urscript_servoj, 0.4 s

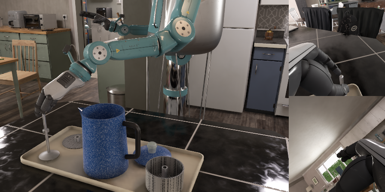R joints -23 23 6 115 33 17 68, 421 -305 368, 77 62 14, 54 -76 35, 96, tips 15 -12 123, 21 106 124, 4 106 125. L joints 21 34 -2 63 20 -39 65, 564 516 157, 49 -28 -82, -49 -87 0, 13, tips 15 -27 124, 16 -66 125, 6 -44 74. Torso joints 590. Base. Camera 427 1252 448, -19 -92 -34, -98 20 0
servoj([-0.4015, 0.4056, 0.0971, 2.0134, 0.5743, 0.2970, 1.1839]) # right
rq_move(0) # right
set_thumb([0.015, -0.012, 0.123]) # right
set_index([0.021, 0.106, 0.124]) # right
set_middle([0.004, 0.106, 0.125]) # right
servoj([0.3749, 0.5855, -0.0281, 1.0958, 0.3468, -0.6862, 1.1317]) # left
rq_move(221) # left
set_thumb([0.015, -0.027, 0.124]) # left
set_index([0.016, -0.066, 0.125]) # left
set_middle([0.006, -0.044, 0.074]) # left
set_torso([0.590])
set_base([0.000, 0.000, 0.0000])

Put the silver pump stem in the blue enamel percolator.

servoj([0.3716, 0.5847, -0.0266, 1.0997, 0.3438, -0.6872, 1.1349]) # left
rq_move(235) # left
set_thumb([0.015, -0.031, 0.124]) # left
set_index([0.015, -0.063, 0.125]) # left
